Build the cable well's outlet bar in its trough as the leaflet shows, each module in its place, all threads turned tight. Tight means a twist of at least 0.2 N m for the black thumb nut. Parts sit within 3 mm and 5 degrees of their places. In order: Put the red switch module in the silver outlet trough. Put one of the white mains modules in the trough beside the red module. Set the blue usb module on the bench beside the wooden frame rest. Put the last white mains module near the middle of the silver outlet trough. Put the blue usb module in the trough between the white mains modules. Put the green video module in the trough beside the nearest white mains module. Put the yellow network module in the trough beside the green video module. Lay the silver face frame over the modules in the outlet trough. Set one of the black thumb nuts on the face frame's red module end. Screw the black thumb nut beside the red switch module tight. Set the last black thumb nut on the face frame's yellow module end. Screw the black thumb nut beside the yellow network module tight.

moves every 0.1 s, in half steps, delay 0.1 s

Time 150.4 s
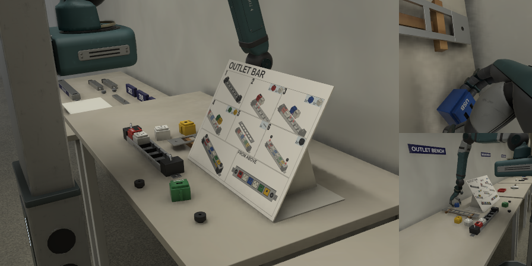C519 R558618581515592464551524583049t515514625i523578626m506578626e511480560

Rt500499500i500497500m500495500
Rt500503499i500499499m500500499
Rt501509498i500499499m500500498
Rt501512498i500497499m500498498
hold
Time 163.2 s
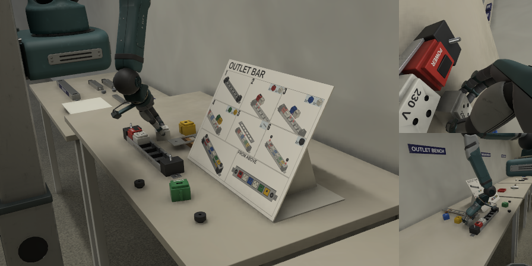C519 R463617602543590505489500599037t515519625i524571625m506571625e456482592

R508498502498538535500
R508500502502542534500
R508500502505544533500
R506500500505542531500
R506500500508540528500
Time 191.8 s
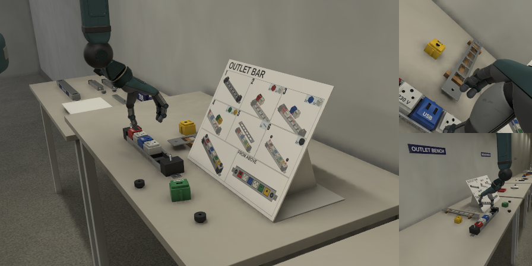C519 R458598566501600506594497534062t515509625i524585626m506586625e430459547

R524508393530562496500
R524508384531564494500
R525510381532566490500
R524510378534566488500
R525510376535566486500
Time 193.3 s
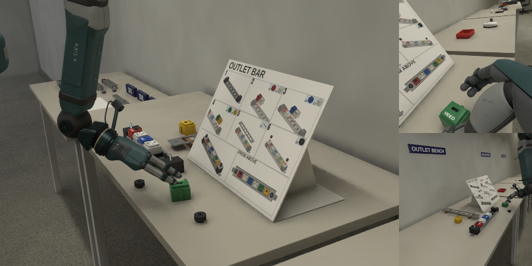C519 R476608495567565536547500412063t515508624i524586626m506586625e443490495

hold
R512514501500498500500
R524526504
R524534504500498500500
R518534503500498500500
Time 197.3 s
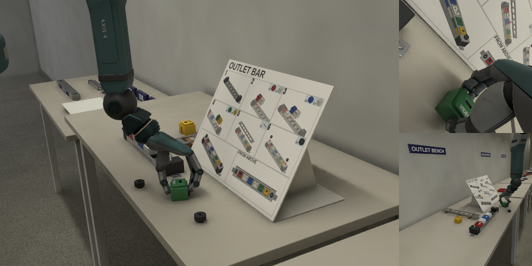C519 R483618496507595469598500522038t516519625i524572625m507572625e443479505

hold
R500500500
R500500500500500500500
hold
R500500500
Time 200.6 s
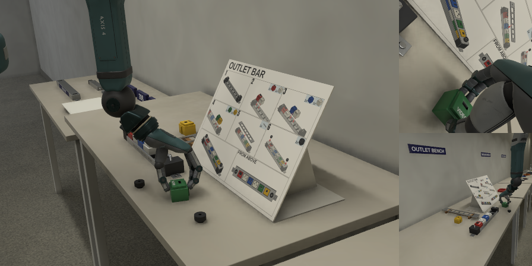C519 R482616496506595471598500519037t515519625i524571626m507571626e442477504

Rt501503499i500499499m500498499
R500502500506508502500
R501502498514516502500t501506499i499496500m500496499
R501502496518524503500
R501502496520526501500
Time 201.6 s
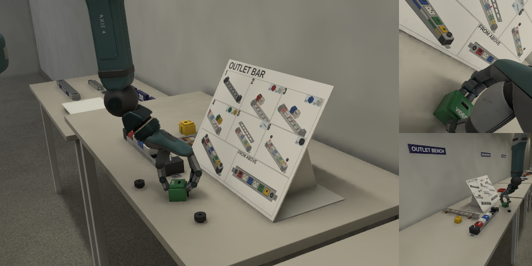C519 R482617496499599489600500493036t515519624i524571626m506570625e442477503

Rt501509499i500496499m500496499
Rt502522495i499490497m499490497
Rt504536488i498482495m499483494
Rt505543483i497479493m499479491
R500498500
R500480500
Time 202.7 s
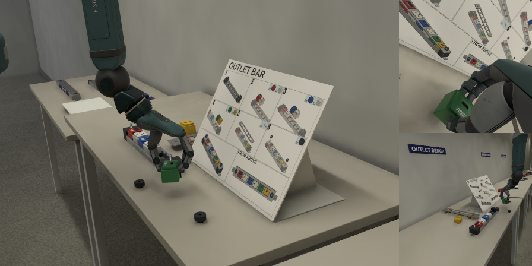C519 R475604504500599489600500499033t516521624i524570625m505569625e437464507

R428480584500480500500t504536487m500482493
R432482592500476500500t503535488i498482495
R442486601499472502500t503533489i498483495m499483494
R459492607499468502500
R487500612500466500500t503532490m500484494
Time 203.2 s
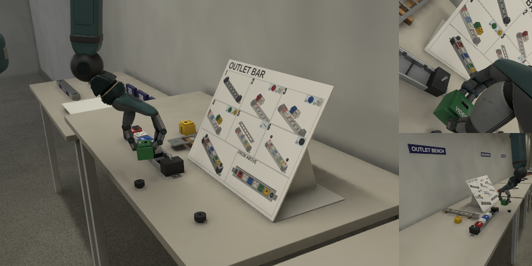C519 R460599527503599488598500521034t516521624i524570626m506570625e435459524

R511508615500468500500i498484495
R526518606500472500500
R531526595500476500500t502531490
R523530568500484500500
R512530540500492500500t503533489i498484495m499484494
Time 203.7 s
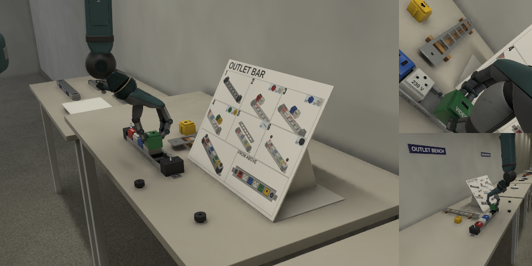C519 R465604551506599488590500543034t516521624i524570625m507569625e435464540

R504520518500496500500t503534488i498483495m499483493
hold
hold
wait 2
R502500501
R501504502501500498500
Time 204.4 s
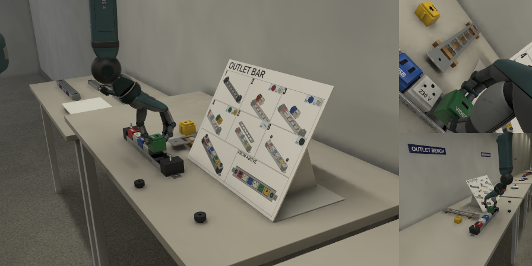C519 R465607553506599488589500545033t516521624i524570625m507569625e436466542

R501508502
R500510500
R500512500
R500512500
R500512500
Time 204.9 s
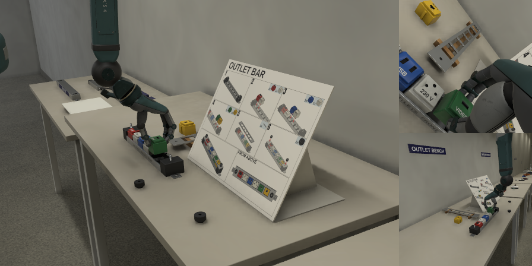C519 R466609553507599489589499545033t516521624i524570625m507569625e437469543

R500510500
R500508500
R500508500
R500510500
R500512500
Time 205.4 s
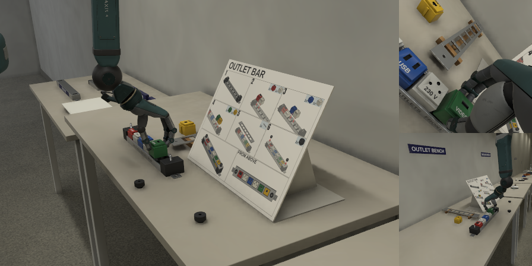C519 R466612553507599489589499545033t516521624i524570625m507569625e438472543

R500512500
R498510499
R498510499
R500512500
R500510500
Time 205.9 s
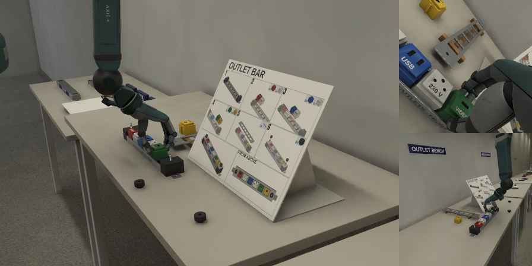C519 R466615553507599489589499545033t515521624i524570625m507570625e439475543

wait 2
R500504500t502522494i498489497m499489496
Rt500504500i500498500m500498500
Rt500498500i500502500m500502500
R499502498t500497500i500504500m500504500
R499500498t500494500i500508500m500508500
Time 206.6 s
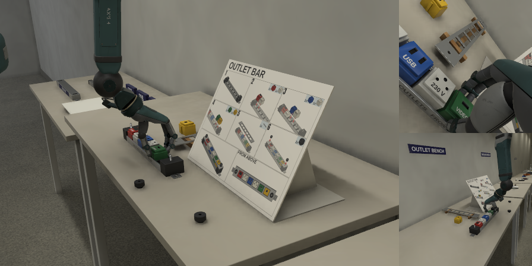C519 R466616553507599489589499545038t515518624i524572625m507572625e439475543

R500496500t500491500i500512500m500512500
R500480500t500494500i500511500
R501462498t500498500i500504500m500504500
R504442491500502500500
R508432486500504500500i500498500m500498500
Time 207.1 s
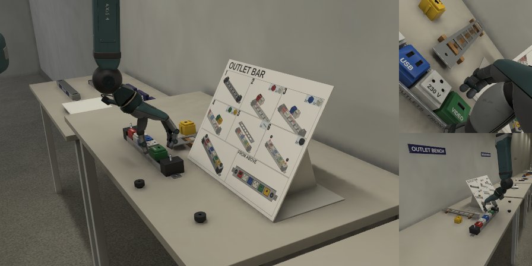C519 R466611553507599489589499545056t515511624i524583626m507583626e437468542

R508438484500506500500
R508454486
R504476491
hold
hold
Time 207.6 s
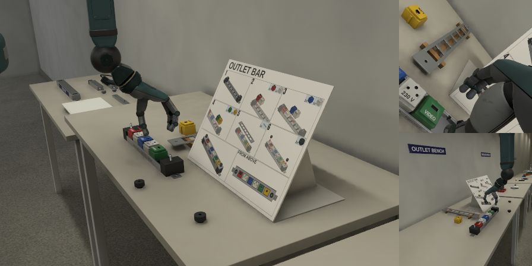C519 R467599550506599488591499542054t515512624i524582626m507581626e433459539

hold
R507502520504500501500t500495500i500505500m500505500
R513502543505498503500
R524502573507496504500
R531504595509496504500
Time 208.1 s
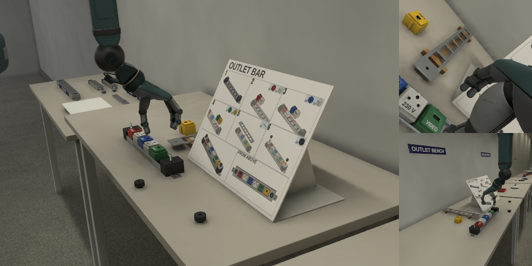C519 R470599558505600491590500543063t515508624i524586626m507586626e432459543

R536504613513496506500
R538506622513498506500
R537508626513498506500
R537510626513500506500
R535512617513502506500
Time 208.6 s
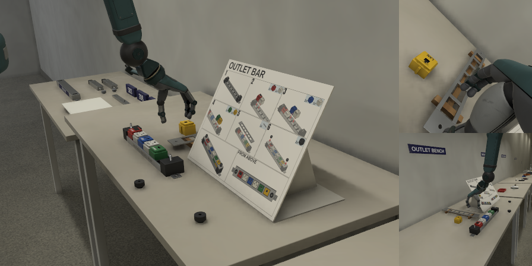C519 R481602592499600503589500545064t515507624i524586626m507586626e430466557

R531516603511502505500
R521522576507502504500
R512524547506500502500
R505516522
R500506506
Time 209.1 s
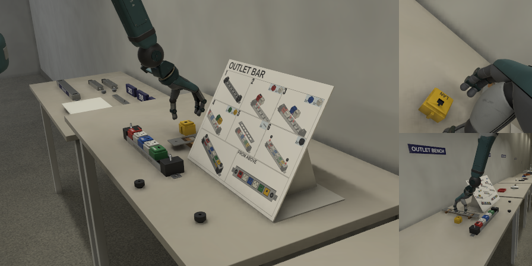C519 R485606606496600508590500544064t515507624i524587626m507586626e430475564

hold
hold
R497514512500498500500
R496528522500496500500
R496536524500496500500
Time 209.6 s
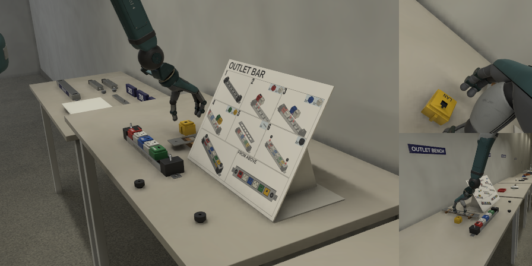C519 R484609608496600508589500546064t515507624i524587626m507586626e430478565

R495534519500496500500
R496532514
R497530510
R498520506
hold
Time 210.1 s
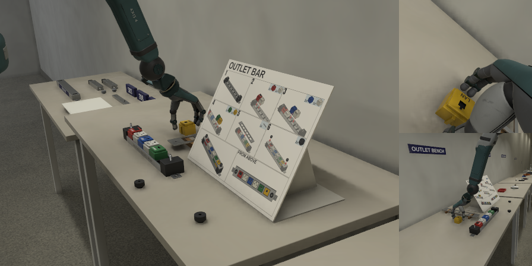C519 R484617612496600508588500547064t515507624i524587626m507586626e430486568

hold
hold
Rt500513500i500488500m500488500
hold
Rt500512500i500489500m500488500
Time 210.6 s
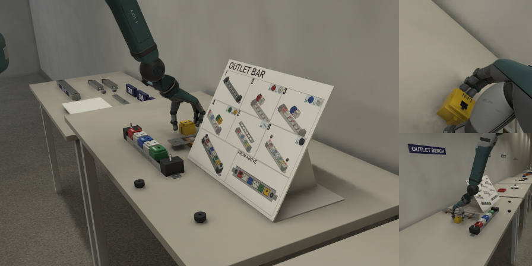C519 R483617612496600508588500547047t515516625i524578626m507578626e430486568

Rt500510500i499489500m500492500
Rt500498500i499499500m500499500
Rt501502499i499499499m500498498
Rm500499499
Rt501506499i500497499m500496499
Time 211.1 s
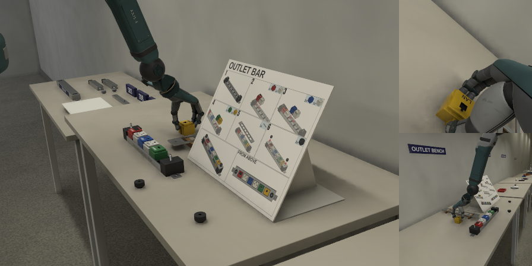C519 R483617612496600508588500547041t515517624i523574625m507574625e430486568

hold
Ri500497500
R499500502496494499500t500505500
R499502502489484493500
R497502503484474490500
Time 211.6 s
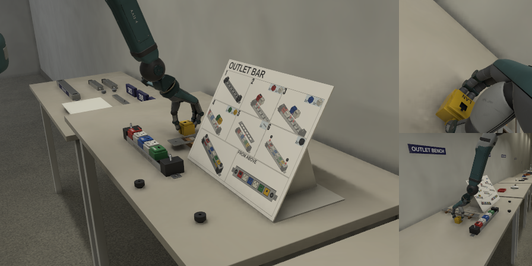C519 R484617612497600505586500552040t515517624i524573625m507573625e430486568

R497502503481468487500
R497502503481464485500
R497502503482464483500
R495502503484466483500
R496502501486470484500
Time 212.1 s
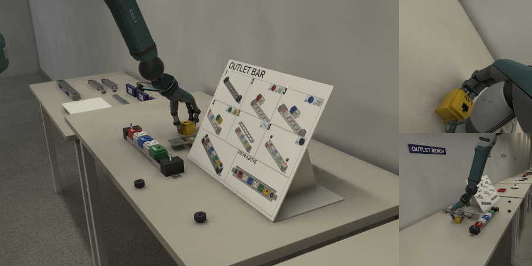C519 R483617612512599490566500575040t515518625i524573625m507573625e429486570

R498500501489478487500
hold
hold
hold
Rt500516497i500493499m499493498
R500498500t501530492i499486497m499486496
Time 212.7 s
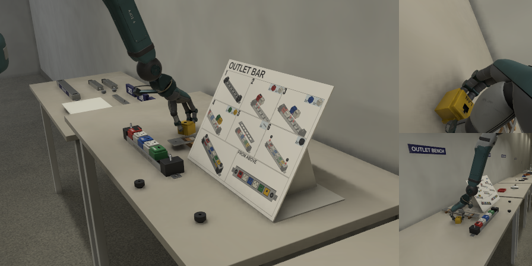C519 R483617612519597487559500581040t515518625i524573625m507573625e429486570

R499480498t503543484i498479494m499480492
R498458493501504504500m499479492
R494440478504520516500t505542484i497478494m499478492
R488440460509538527500
R484454444512552534500
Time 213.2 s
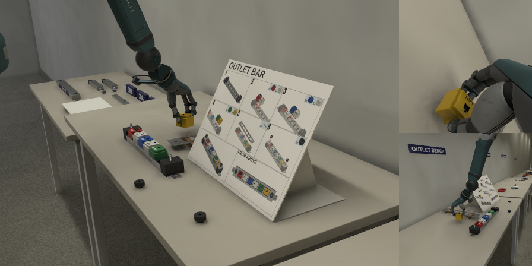C519 R481607608507599488569503572037t513520624i524572625m506572625e427475567

R481474437513560539500
R480486435511562538500t506539485i498480494m499480492
R480488435509564536500t505538487i498481495m499480493
R478488434507564535500t505536487m499481493
R478490434506564533500t504536488i498482495
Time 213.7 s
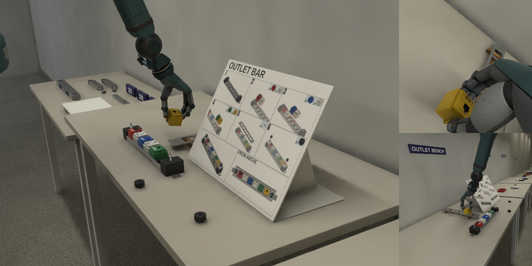C519 R474602592472596504593525527037t514520624i524572625m506572626e429466559

R480490435504566530500t504535488m500482493
R480490437504568530500
R481490439502568530500t504534489m500482494
R483490440501566529500i499483496m499482494
R484490442499566527500
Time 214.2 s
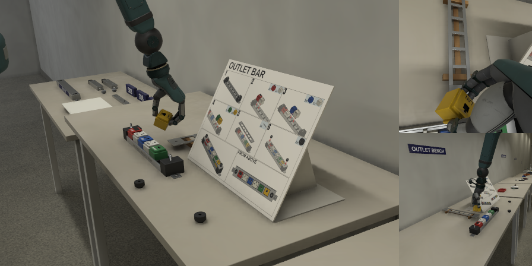C519 R468599578458586529583549473037t514520624i524572625m507573626e430461551

R486490444497568526500
R489488447495568526500
R491488450493568525500t505533490m499483494
R492488452491568525500
R493490455488568524500
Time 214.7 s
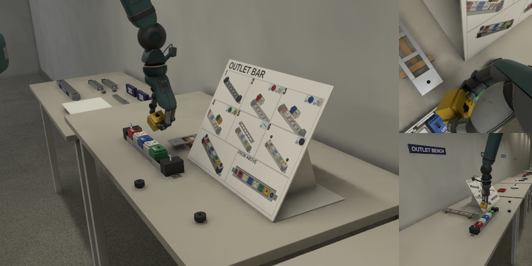C519 R465596565465579550540561431038t515520624i525572626m507573626e431458543

R497488458486568523500
R498486462484568523500
R501486465482568522500
R504486468478566521500t504534489m499482494
R508488471476564521500
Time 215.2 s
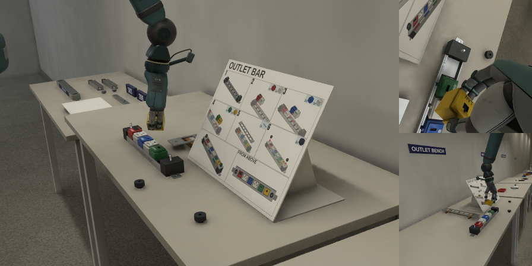C519 R466593555482582554480551416038t515520624i525572626m507572626e433459539

R509488473474564520500
R511492474470564521500t504535488i497482495m499482493
R511496474468562520500
R513506474464560519500
R513520474462558519500
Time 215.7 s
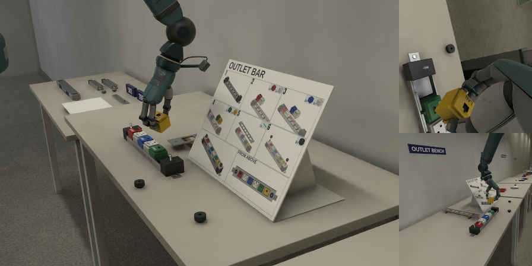C519 R469592547493593537429521433037t515520624i524572625m507572625e437466537

R512546476464552517500t504537487m499481493
R510568480470542513500
R505570489481524507500
R503556497491510502500
R500528500498502499500
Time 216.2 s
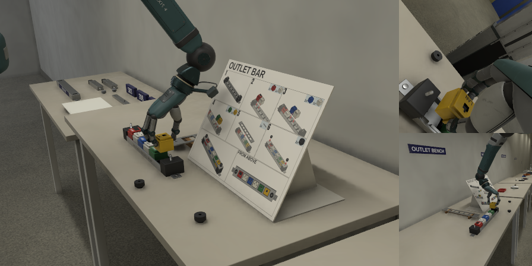C519 R471606542491598517410500455037t515520624i524572625m507572625e444486537

hold
R500500500
hold
hold
R500504500502498501500
R502508501503496503500
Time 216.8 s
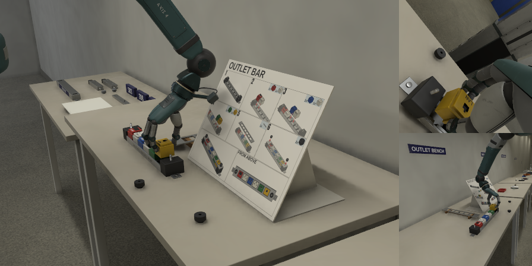C519 R471608542491598518411500455037t515520624i524572625m507572625e444487537

R502512499503496503500
R501512498
R500512500
R500510500
R500510500
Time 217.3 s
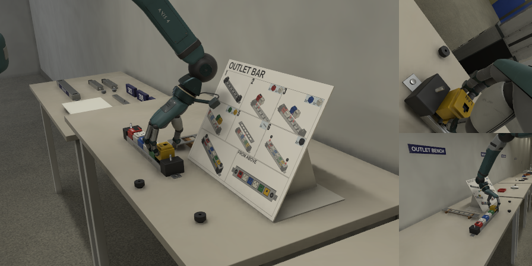C519 R472611542490598519411500453037t515520624i524572625m507572625e445491537

R500510500
R500510500
R500510500
R502510501
R502512501
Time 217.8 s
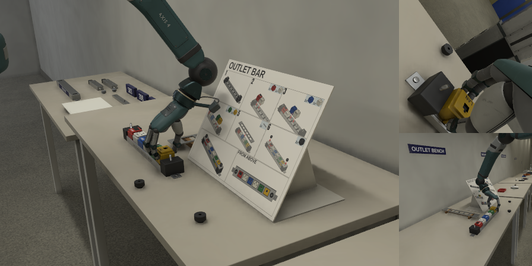C519 R472613542490598519411500453037t515520624i524573625m507572625e445493537

R500512500
R500512500
R500512500
R500510500
hold
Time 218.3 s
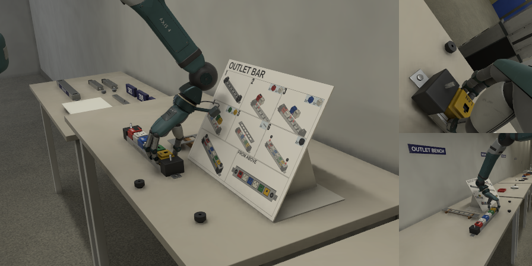C519 R471616542490598519411500454037t515520624i524573625m507572626e445496537

hold
R502504501t502523494i499488497m499488496
Rt500504500i500498500m500498500
Rt500498500i500502500m500502500
Rt500496500i500504500m500503500
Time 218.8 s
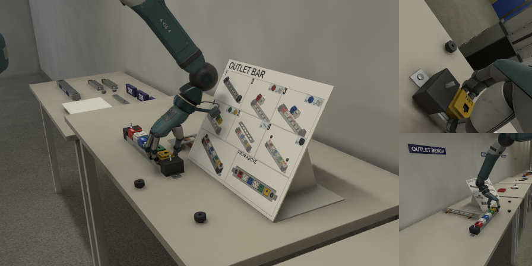C519 R472616542490598519411500454040t515518625i524574625m507574626e445496537

R501502498t500492499i500508500m500507499
R501496498t500492500i500510500m500509500
R498480499t500495500i500509500m500506500
R498462501t500499500i500502500m500502500
R496442509500498500500t501501500i500498500
